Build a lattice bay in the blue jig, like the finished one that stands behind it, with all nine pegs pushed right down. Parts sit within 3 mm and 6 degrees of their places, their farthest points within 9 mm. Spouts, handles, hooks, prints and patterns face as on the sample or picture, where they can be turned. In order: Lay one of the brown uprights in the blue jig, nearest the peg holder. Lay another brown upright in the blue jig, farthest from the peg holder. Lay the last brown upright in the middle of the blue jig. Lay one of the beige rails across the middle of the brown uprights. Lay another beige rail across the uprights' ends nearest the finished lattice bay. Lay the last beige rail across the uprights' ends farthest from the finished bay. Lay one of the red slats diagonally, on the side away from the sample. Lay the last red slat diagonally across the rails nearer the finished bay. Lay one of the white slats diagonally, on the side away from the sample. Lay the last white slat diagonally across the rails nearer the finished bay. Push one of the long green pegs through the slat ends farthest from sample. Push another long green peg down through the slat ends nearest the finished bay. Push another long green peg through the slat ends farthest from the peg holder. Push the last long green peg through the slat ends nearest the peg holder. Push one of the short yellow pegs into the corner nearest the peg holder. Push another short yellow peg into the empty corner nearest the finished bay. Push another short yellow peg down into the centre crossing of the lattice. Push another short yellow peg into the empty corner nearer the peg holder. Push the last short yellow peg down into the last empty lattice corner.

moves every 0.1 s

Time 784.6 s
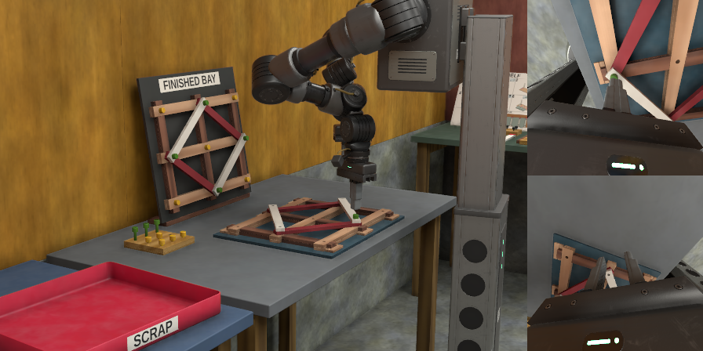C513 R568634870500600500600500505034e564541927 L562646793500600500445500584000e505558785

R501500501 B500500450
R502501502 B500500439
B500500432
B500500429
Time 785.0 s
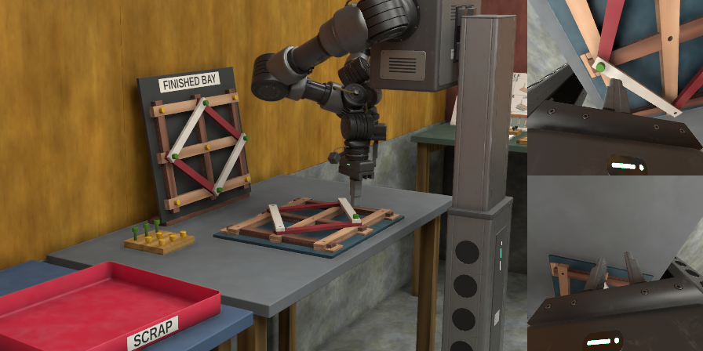C513 R582634878500600500599500489034e587541934 L563646802500600500460500592000e505558803

L500500500 B500500432
R500499499 B500500440
B500500452
B500500466
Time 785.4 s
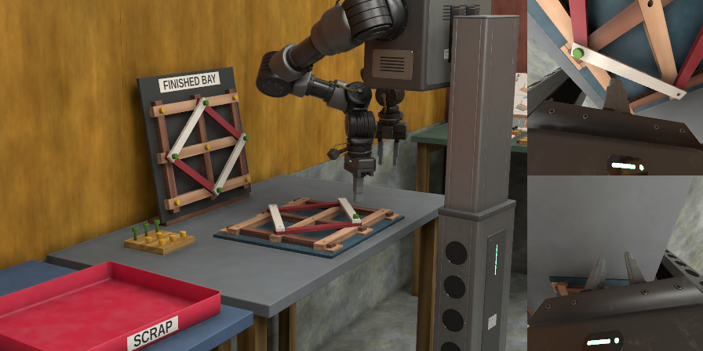C513 R598634882500600500596500471034e613541937 L566646811500600500477500597000e509558823

B500500483
R498500499 L499500499
L499500498
hold
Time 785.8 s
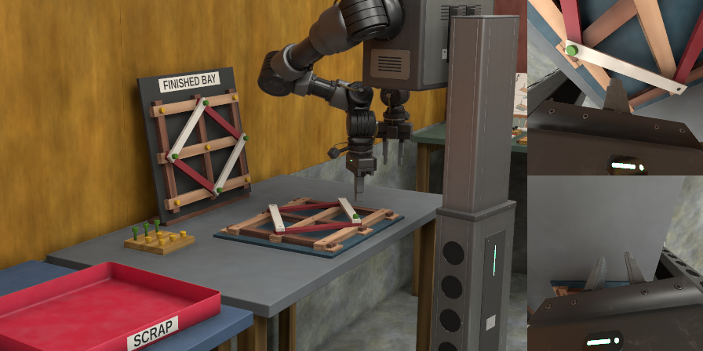C513 R600634883500600500595500468034e617541937 L566646813500600500480500598000e510558826

hold
hold
L496500499500500500526
L489499497
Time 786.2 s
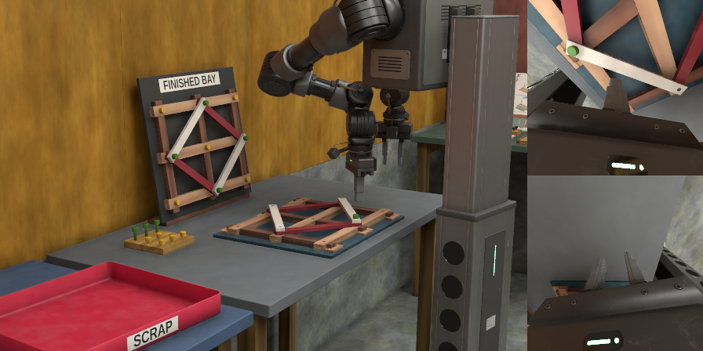C513 R600634883500600500595500468034e617541937 L566646812500600500479500598001e509558825

L477499495
L467499493
L457498491
L450497490
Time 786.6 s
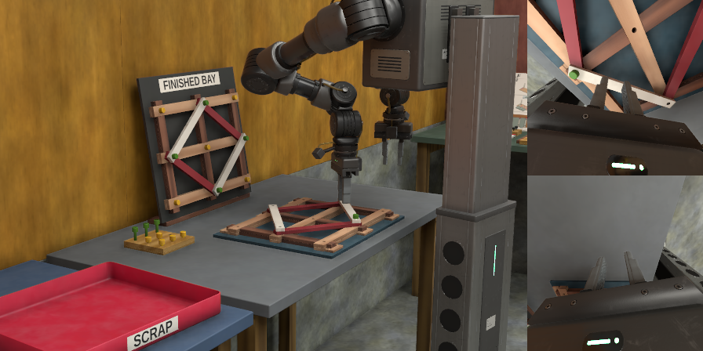C513 R600634883500600500595500468034e617541937 L553645810500600500479500598026e496555816

L446498489500499500500
L444498488e452487433
L444498487e459487429
L444497488
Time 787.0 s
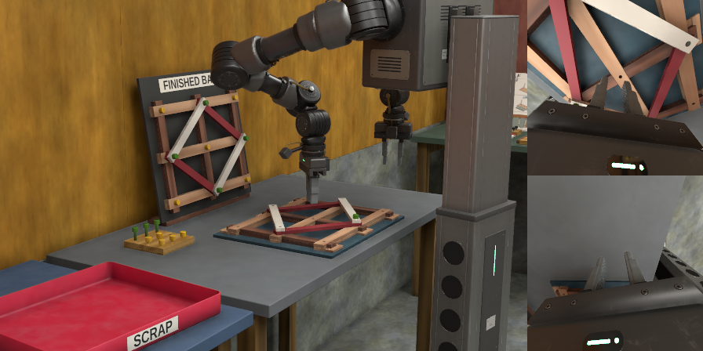C513 R600634883500600500595500468034e617541937 L530645805500600500478500598026e476549789

L445497488500500500500
L445498488
L445497489
L445497489
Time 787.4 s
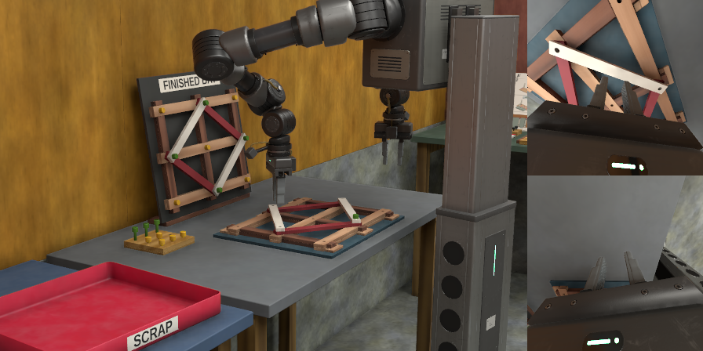C513 R600634883500600500595500468034e617541937 L507643800500600500478500598026e468540765

L446498489500499500500e493480463
L445498488
L444497488
L445497488
